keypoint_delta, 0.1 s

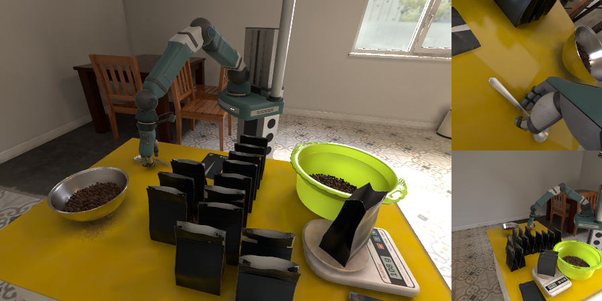R -273 464 724, 0 88 48, -17 47 -87, 24, tips 15 27 124, 21 66 125, 5 66 125. Camera 487, 1 50 87, 100 -3 0

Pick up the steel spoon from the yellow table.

R500503501500498503498502496t500499500i500501500m500499500
